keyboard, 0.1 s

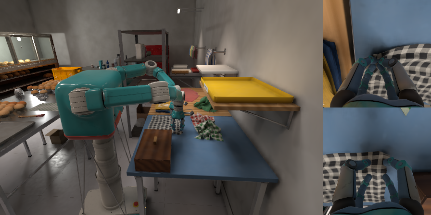R 95 529 949, -1 100 -1, -78 -1 -63, 41, tips 0 -27 123, 27 0 123, 0 28 123, -27 0 123. L 91 553 1169, 0 100 0, 73 0 -69, 7, tips 0 9 124, 8 0 123, 0 -12 123, -8 0 124. Base. Camera 567, -1 38 93, 100 2 0

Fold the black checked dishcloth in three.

R> f1 L> x7
